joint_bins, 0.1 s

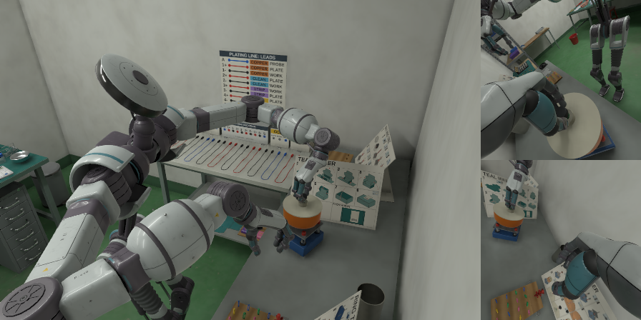R joints 122 76 -93 132 83 -63 31, 547 -241 405, 0 0 -100, 87 50 0, 44, tips 21 26 153, 34 90 155, 9 91 155. L joints 99 54 -86 95 122 -82 -81, 630 227 265, 0 0 -100, 49 87 0, 24, tips 21 -36 153, 34 -80 154, 9 -80 154. Torso joints 523. Base. Camera 648 -963 1127, -20 84 -51, 98 21 -3

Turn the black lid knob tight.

128 128 128 128 128 128 128 96 128 128 128 128 128 128 128 128 128 128 129 128 129 127 131 131 23 128 132 128 128 126 128 128 126 128 128 128 128 128
